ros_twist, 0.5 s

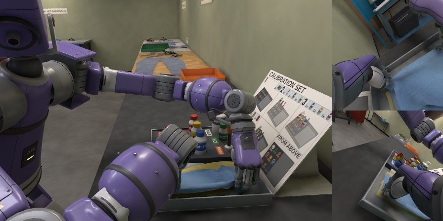R 417 72 42, -2 5 -100, -34 94 5, 0, tips 14 44 124, 22 49 125, 7 54 127, -13 47 121. L 603 139 42, -3 6 -100, -33 94 7, 0, tips 13 -44 123, 22 -51 126, 7 -54 125, -13 -47 122. Base. Camera 590 -464 480, -28 89 -36, 96 29 -3

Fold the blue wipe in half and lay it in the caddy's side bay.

right_twist: {linear: {x: 0.004, y: -0.011, z: -0.019}, angular: {x: 0.00, y: 0.00, z: 0.00}}
right_gripper: {position: 0.000}
right_thumb: {thumb_x: 0.000, thumb_y: 0.000, thumb_z: 0.000}
right_index: {index_x: 0.000, index_y: 0.000, index_z: 0.000}
right_middle: {middle_x: 0.000, middle_y: 0.000, middle_z: 0.000}
right_ring: {ring_x: 0.000, ring_y: 0.000, ring_z: 0.000}
left_twist: {linear: {x: 0.004, y: -0.010, z: -0.019}, angular: {x: 0.00, y: 0.00, z: 0.00}}
left_gripper: {position: 0.000}
left_thumb: {thumb_x: 0.000, thumb_y: 0.000, thumb_z: 0.000}
left_index: {index_x: 0.000, index_y: 0.000, index_z: 0.000}
left_middle: {middle_x: 0.000, middle_y: 0.000, middle_z: 0.000}
left_ring: {ring_x: 0.000, ring_y: 0.000, ring_z: 0.000}
cmd_vel: {linear: {x: 0.000, y: 0.000}, angular: {z: 0.000}}
